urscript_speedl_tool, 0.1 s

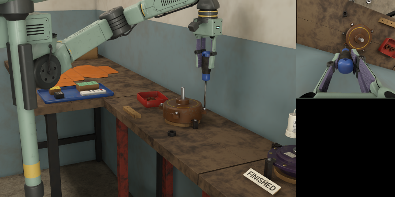R 197 262 1320, 1 100 1, -67 0 74, 31. Base. Camera 1282, 0 28 96, 100 0 0

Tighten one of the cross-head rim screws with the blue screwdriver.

speedl(in_tool([0.003, 0.002, 0.000, 0.02, 0.03, 1.12]), a=5)
rq_move(209)
set_base([0.000, 0.000, 0.00])
